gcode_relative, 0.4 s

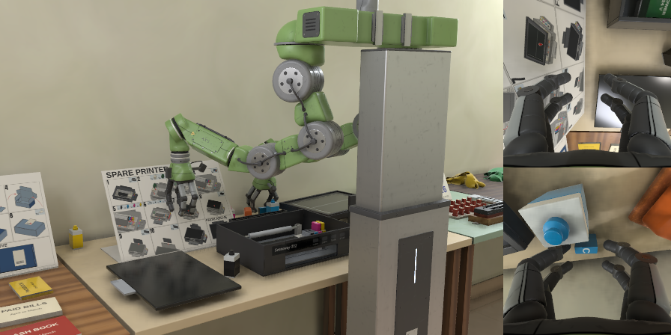R 687 -107 33, 29 -4 -96, 15 99 0, 48, tips 18 -32 146, 18 32 146, -18 32 146, -18 -32 147. L 422 384 150, 0 0 -100, -100 0 0, 48, tips 18 32 146, 18 -32 146, -18 -32 146, -18 31 147. Base. Camera -1060 1130 567, 81 -55 -17, -56 -83 0

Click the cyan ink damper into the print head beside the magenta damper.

T1 G91 G1 X0.0 Y0.0 Z0.0 A0.0 B0.0 C0.0 S26.0
T1 M100 (thumb) 0.0 11.6 0.0
T1 M100 (index) 0.0 -11.6 0.0
T1 M100 (middle) 0.0 -11.0 0.0
T1 M100 (ring) 0.0 12.3 0.0
T2 G91 G1 X0.0 Y0.0 Z0.0 A0.0 B0.0 C0.0 S48.1
